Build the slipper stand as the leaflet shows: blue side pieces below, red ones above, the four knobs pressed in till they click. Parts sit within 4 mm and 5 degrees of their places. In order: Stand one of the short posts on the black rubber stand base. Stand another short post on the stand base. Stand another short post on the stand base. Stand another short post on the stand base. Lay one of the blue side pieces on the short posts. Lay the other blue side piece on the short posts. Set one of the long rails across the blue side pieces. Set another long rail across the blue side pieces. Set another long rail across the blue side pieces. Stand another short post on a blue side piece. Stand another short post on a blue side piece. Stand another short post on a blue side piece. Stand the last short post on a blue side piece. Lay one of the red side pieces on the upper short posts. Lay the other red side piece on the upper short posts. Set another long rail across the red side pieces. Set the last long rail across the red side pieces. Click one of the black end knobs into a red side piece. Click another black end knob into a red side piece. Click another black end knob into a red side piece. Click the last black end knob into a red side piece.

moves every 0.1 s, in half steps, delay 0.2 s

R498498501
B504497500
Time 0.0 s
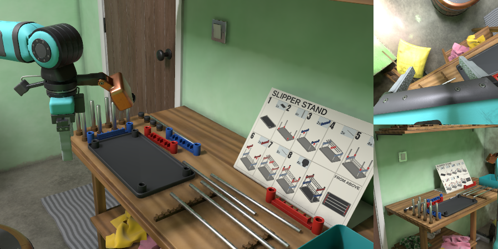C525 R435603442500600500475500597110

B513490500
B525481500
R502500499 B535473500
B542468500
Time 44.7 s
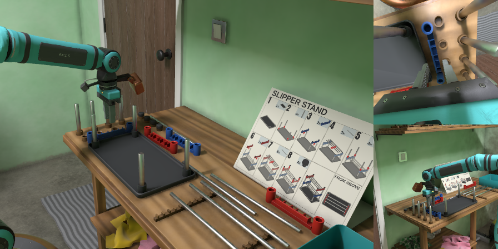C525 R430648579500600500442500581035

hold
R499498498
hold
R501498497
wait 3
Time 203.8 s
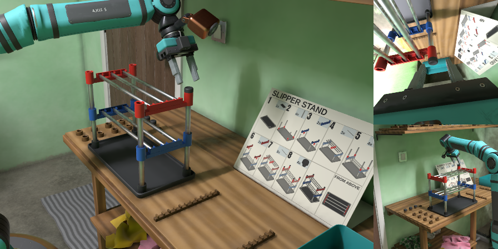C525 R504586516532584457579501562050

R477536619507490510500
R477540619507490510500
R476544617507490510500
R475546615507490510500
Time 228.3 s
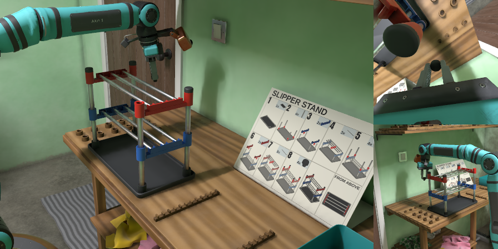C525 R474603581514598510478494597025

R508450381502500499500
R506452380
R503454379501502502500
R498458379502502504500
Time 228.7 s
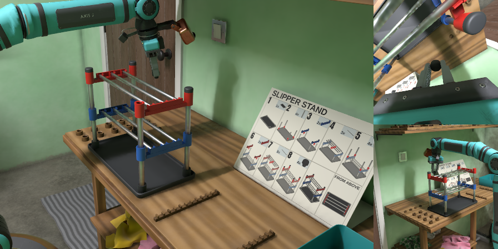C525 R476594560516598512477492597025

R496460378500502504500
R493462377498504505500
R493464377497504508500
R491468376497506508500
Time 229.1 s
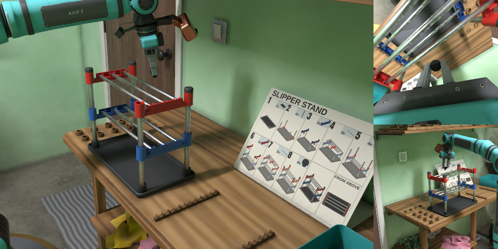C525 R476587537514598512478491597025

R488474375498506510500
R485478374496508510500
R485482374494508511500
R484490376492508512500
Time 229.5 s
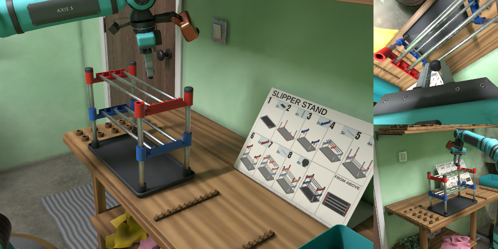C525 R475581515509599511482490598025

R485498383489508511500
R486514401487506510500
R489526424483504507500
R493530457
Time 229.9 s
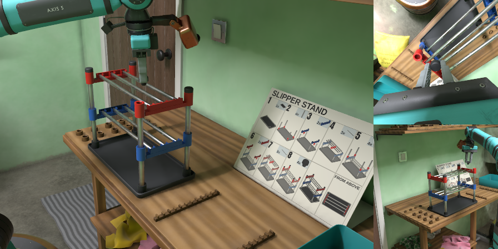C525 R472580492502600507488493599025

R496526480492502501500
hold
hold
R498500501
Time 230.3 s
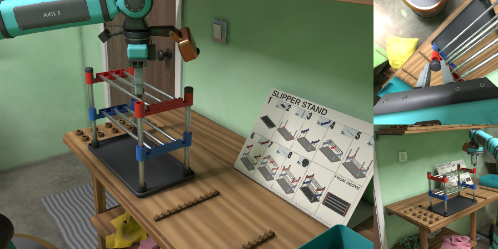C525 R471585484500600500489500599025

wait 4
R498498501
R497498503
hold
hold
hold
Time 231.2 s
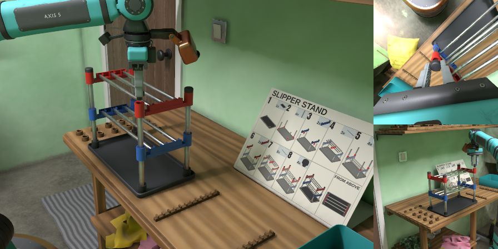C525 R471586485500600500490500599025

R497498499
R497502499
R497508499
R497510499
R497512499
R497512499
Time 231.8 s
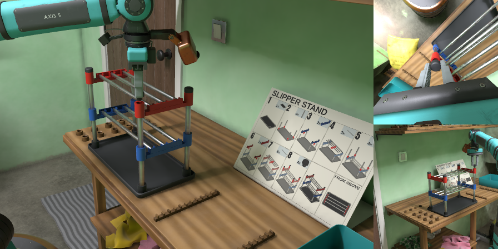C525 R471587485500600500490500599025

R498512501
R498510501
R498510501
R497510499
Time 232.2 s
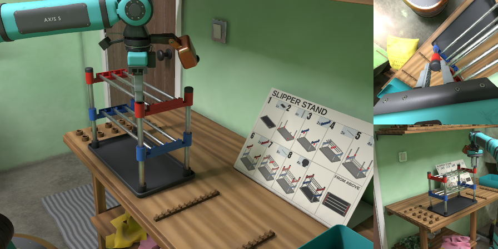C525 R471589485500600500490500599025

R497512499
R497512499
R498516501
R498518501
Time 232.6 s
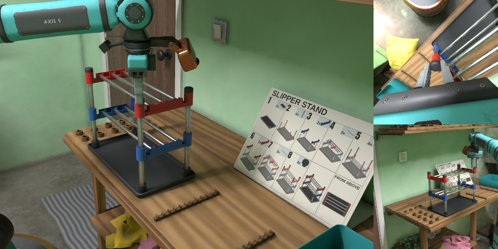C525 R471591485500600500490500599025

hold
hold
R500508500
R500500500499500503524
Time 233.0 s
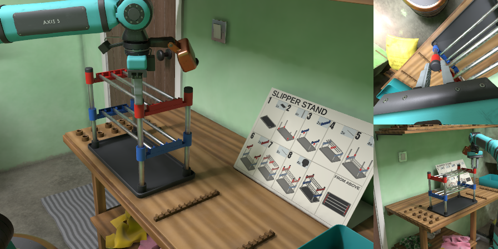C525 R471591485500600500490500599025

hold
R497498499500500500500
R496494500
R496492500
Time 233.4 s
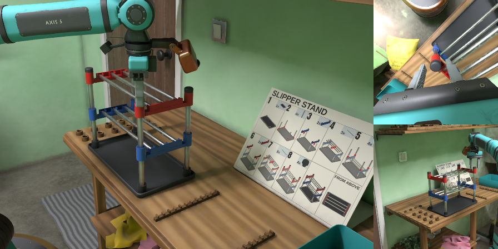C525 R471592485499600500490500599049

R498486501
R496472500
R489448500
R478430499
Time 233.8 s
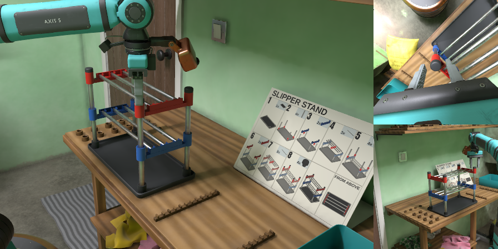C525 R471589485500600500490500599049

R454424498
R427430496
R403442496
R392456496
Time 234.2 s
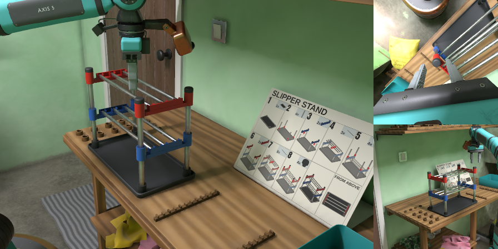C525 R464577484500600500490500599049

R389472495
R394486495
R410504497
R431518497
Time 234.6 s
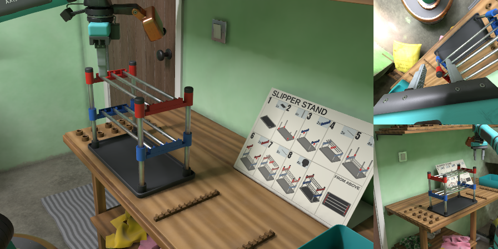C525 R444571484500600500490500599049

R460526498
R480524498
R491516499
hold
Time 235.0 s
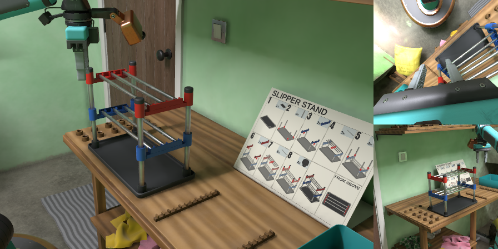C525 R435575483500600500490500599049

hold
hold
hold
hold
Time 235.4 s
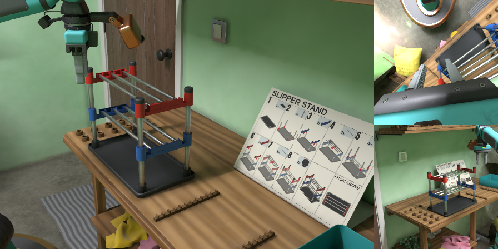C525 R435576483500600500490500599049

hold
hold
hold
hold
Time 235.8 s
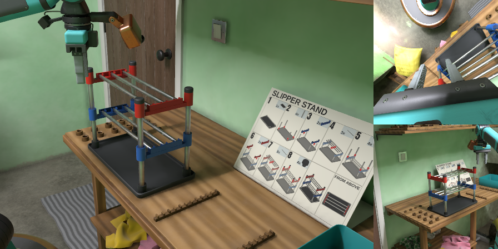C525 R435576483500600500490500599049

hold
hold
hold
hold
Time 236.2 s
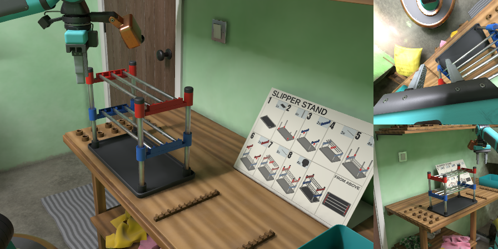C525 R435576483500600500490500599049

done
